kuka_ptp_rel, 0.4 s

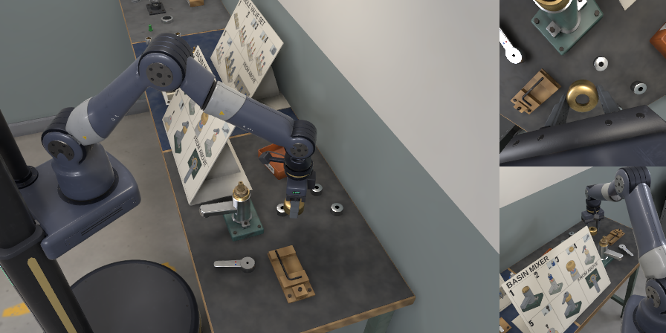R joints 55 55 60 0 65 -4, 387 -469 978, 0 1 -100, 78 62 1, 53. Torso joints 581. Base. Camera -256 -941 1870, 51 51 -69, 70 -72 -1

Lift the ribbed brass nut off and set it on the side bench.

PTP_REL {A1 -0.06, A2 8.34, A3 -8.53, A4 0.03, A5 0.23, A6 21.64}
GRIP(42.9)
